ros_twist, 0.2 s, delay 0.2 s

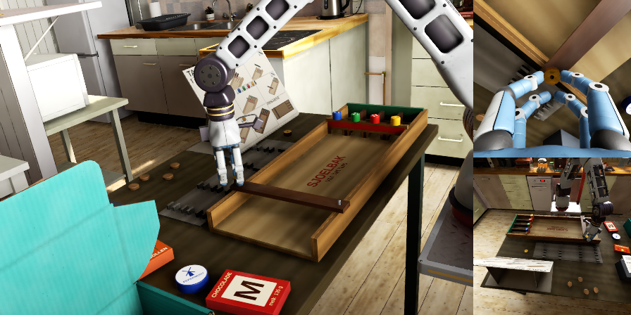R 822 202 85, -1 0 -100, -67 74 1, 21, tips 18 -18 146, 18 19 146, -18 10 143, -18 -10 143. Base. Camera 227 961 543, 55 -74 -39, -82 -55 -12

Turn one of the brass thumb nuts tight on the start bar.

twist: {linear: {x: -0.001, y: -0.037, z: -0.001}, angular: {x: -0.01, y: 0.00, z: -2.17}}
gripper: {position: 0.006}
thumb: {thumb_x: -0.001, thumb_y: -0.003, thumb_z: 0.000}
index: {index_x: 0.000, index_y: 0.007, index_z: 0.002}
middle: {middle_x: 0.000, middle_y: 0.007, middle_z: 0.002}
ring: {ring_x: 0.000, ring_y: -0.014, ring_z: 0.004}
cmd_vel: {linear: {x: 0.000, y: 0.000}, angular: {z: 0.00}}
